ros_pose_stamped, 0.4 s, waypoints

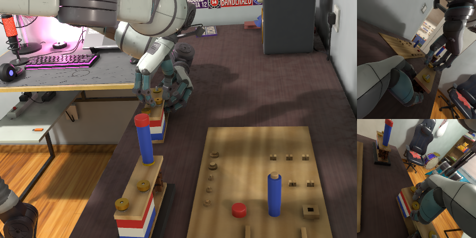R 580 95 111, -1 0 -100, -82 -57 1, 33, tips 21 31 153, 34 85 155, 9 85 154. L 581 199 44, -69 -61 -38, -67 74 1, 38, tips 21 -28 153, 30 -85 154, 6 -88 154. Base. Camera 666 -1069 634, -2 89 -46, 100 -2 -10
right_pose: {position: {x: 0.5798, y: 0.0953, z: 0.1107}, orientation: {x: 0.886, y: -0.464, z: -0.002, w: 0.003}}
right_gripper: {position: 0.0335}
right_thumb: {thumb_x: 0.0212, thumb_y: 0.0312, thumb_z: 0.1531}
right_index: {index_x: 0.0338, index_y: 0.0852, index_z: 0.1547}
right_middle: {middle_x: 0.0095, middle_y: 0.0849, middle_z: 0.1542}
left_pose: {position: {x: 0.5806, y: 0.1989, z: 0.0439}, orientation: {x: 0.300, y: -0.774, z: 0.194, w: 0.522}}
left_gripper: {position: 0.0383}
left_thumb: {thumb_x: 0.0214, thumb_y: -0.0278, thumb_z: 0.1533}
left_index: {index_x: 0.0296, index_y: -0.0852, index_z: 0.1542}
left_middle: {middle_x: 0.0063, middle_y: -0.0878, middle_z: 0.1544}
base: {forward: 0.0000, left: 0.0000, turn_left: 0.000}

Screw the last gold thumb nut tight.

right_pose: {position: {x: 0.5798, y: 0.0945, z: 0.1087}, orientation: {x: 0.885, y: -0.466, z: -0.001, w: 0.003}}
right_gripper: {position: 0.0289}
right_thumb: {thumb_x: 0.0213, thumb_y: 0.0342, thumb_z: 0.1531}
right_index: {index_x: 0.0338, index_y: 0.0812, index_z: 0.1547}
right_middle: {middle_x: 0.0095, middle_y: 0.0814, middle_z: 0.1542}
left_pose: {position: {x: 0.5805, y: 0.1987, z: 0.0433}, orientation: {x: 0.300, y: -0.775, z: 0.194, w: 0.521}}
left_gripper: {position: 0.0233}
left_thumb: {thumb_x: 0.0217, thumb_y: -0.0380, thumb_z: 0.1518}
left_index: {index_x: 0.0294, index_y: -0.0788, index_z: 0.1534}
left_middle: {middle_x: 0.0063, middle_y: -0.0837, middle_z: 0.1532}
base: {forward: 0.0001, left: 0.0000, turn_left: 0.000}
